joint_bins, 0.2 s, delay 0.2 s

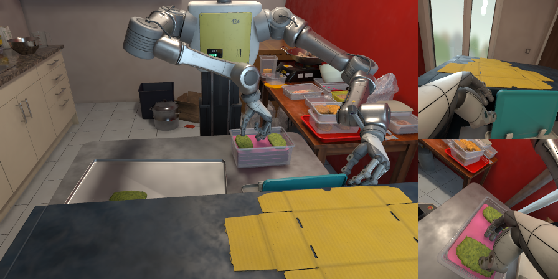R joints 88 30 -96 118 75 -51 16, 466 68 101, 2 -33 -95, -5 94 -33, 45, tips 14 20 134, 25 81 136, 7 81 135, -11 43 71. L joints 43 55 -51 86 53 -20 69, 800 274 133, 25 -68 -69, -97 -20 -16, 22, tips 15 -32 135, 26 -70 135, 7 -70 135, -11 -44 71. Torso joints 841. Base. Camera 1420 -133 614, -87 4 -48, 5 100 -1

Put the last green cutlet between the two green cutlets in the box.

116 139 137 134 118 146 126 186 127 123 128 128 133 128 128 133 128 128 128 128 128 128 128 128 128 128 128 55 128 128 128 128 128 128 128 128 128 128 128 128 128 128 128 128
